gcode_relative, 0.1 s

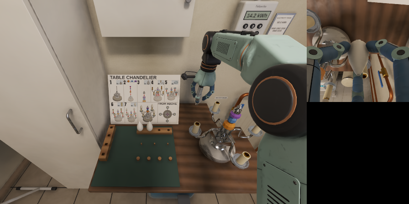R 542 -9 242, -1 1 -100, 87 -50 -2, 28, tips 0 -22 146, 20 12 146, -19 11 146. Base. Head 0 41. Camera 60 210 636, 75 0 -66, 0 -100 0

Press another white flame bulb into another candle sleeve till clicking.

G91 G1 X3.3 Y-21.9 Z7.8 A0.0 B0.0 C0.0 S13.5
